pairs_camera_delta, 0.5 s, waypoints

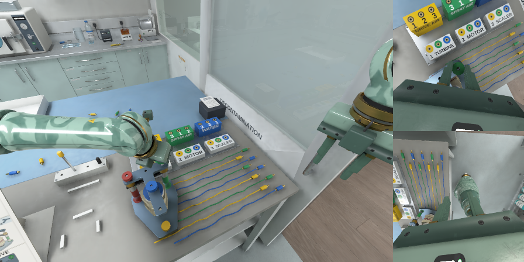R 282 71 349, 0 75 66, 66 50 -57, 41. L -114 86 533, 11 38 92, 96 18 -19, 27. Base. Head 0 42. Camera 605, 0 -74 -67

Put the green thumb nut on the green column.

R: position x=+0 y=+0 z=+0 | L: position x=+0 y=+5 z=+4 rotation rx=+0.0 ry=-0.1 rz=-0.1 grip=-8 | base forward=+0 left=+0 turn_left=+0.0 | head pan=+0.1 tilt=+0.1
